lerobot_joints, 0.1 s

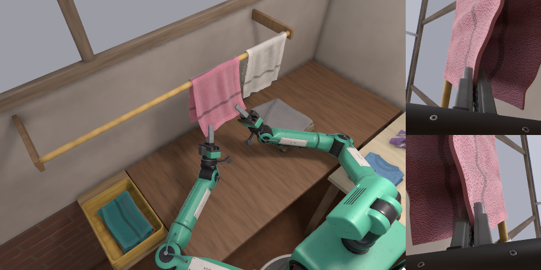R joints 65 37 -64 95 -99 -39 41, 720 -115 357, 49 44 75, -83 0 55, 3. L joints 76 34 -82 96 -84 -51 30, 704 47 348, 50 -43 75, 83 0 -56, 3. Torso joints 463. Base. Camera 49 529 1258, 54 -36 -76, -60 -80 -4
{"right_j1.pos": 64.5, "right_j2.pos": 37.4, "right_j3.pos": -64.1, "right_j4.pos": 95.3, "right_j5.pos": -99.2, "right_j6.pos": -38.7, "right_j7.pos": 41.0, "right_grip.pos": 3, "left_j1.pos": 75.7, "left_j2.pos": 33.5, "left_j3.pos": -81.9, "left_j4.pos": 96.4, "left_j5.pos": -84.4, "left_j6.pos": -50.6, "left_j7.pos": 29.8, "left_grip.pos": 3, "t1.pos": 463.1, "forward.pos": 0.0, "left.pos": 0.0, "turn_left.pos": 0.0}

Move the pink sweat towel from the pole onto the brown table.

{"right_j1.pos": 62.3, "right_j2.pos": 39.6, "right_j3.pos": -60.9, "right_j4.pos": 103.0, "right_j5.pos": -82.4, "right_j6.pos": -33.0, "right_j7.pos": 27.6, "right_grip.pos": 0, "left_j1.pos": 75.6, "left_j2.pos": 35.6, "left_j3.pos": -80.0, "left_j4.pos": 103.1, "left_j5.pos": -70.7, "left_j6.pos": -47.3, "left_j7.pos": 20.6, "left_grip.pos": 0, "t1.pos": 463.0, "forward.pos": 0.0, "left.pos": -0.1, "turn_left.pos": 0.0}
